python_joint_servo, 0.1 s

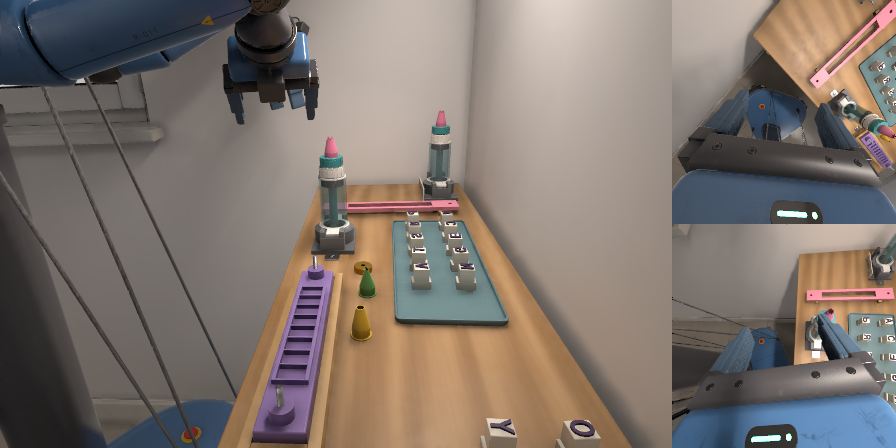R joints 16 -24 129 50 -102 99, 313 -111 238, 18 72 -67, 97 -24 0, 90. L joints -6 -8 126 3 -107 -162, 402 171 218, 18 -6 -98, 18 -98 10, 94. Torso joints 845. Base. Camera 170 -747 312, 31 88 -37, 93 -35 -5
right.servo_j([0.286, -0.424, 2.249, 0.864, -1.772, 1.732])
right.gripper.move(0.090)
left.servo_j([-0.107, -0.145, 2.192, 0.047, -1.861, -2.826])
left.gripper.move(0.094)
torso.move(0.845)
base.move(0.000, 0.000, 0.000)

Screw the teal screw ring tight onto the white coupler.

finish()
